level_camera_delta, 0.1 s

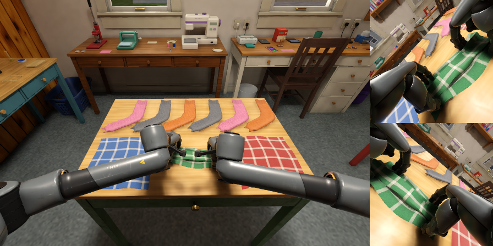R 112 557 425, 0 100 1, 2 -1 100, 57, tips 17 11 123, 27 85 125, 6 84 124, -13 41 65. L -48 557 448, -3 100 2, -29 1 -96, 50, tips 16 -15 123, 27 -83 124, 6 -80 124, -13 -41 65. Base. Head -5 41. Camera 688, 0 66 75, 100 0 0

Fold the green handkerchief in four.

R501501491500499500501t500500500i500500500m500500500r500500500 L500502489499499500501t500502501i500501500m500500500r500500501
